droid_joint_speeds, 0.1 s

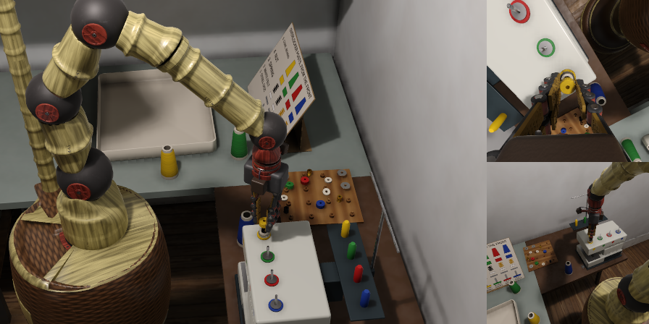R joints 31 -8 30 112 0 46 112, 392 -210 278, 0 1 -100, -60 80 1, 24. Torso joints 253. Base. Camera -168 -1185 1521, 33 65 -69, 89 -46 0

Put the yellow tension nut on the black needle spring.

[-0.04, 0.00, 0.00, 0.01, -0.03, 0.00, 2.09, 0.84, 0.000, 0.000, 0.000, 0.00]
